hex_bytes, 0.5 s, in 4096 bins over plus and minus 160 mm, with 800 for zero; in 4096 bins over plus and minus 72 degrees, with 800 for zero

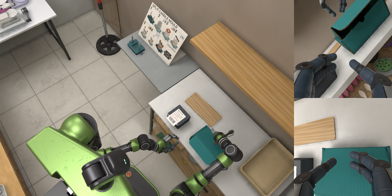R 444 1315 388, 15 90 40, 63 22 -75, 26, tips 0 -22 145, 12 21 147, -12 21 146. L 200 1399 384, 91 20 37, 11 74 -66, 26, tips 0 22 146, 12 -21 147, -12 -21 146. Base. Camera 2271, 1 90 44, 100 -1 0

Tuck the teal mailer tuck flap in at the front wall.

7B480181D759938712CB1800800800800800800800800800ADCAA09AA7018FE50ACBC800800800800800800800800800800800800
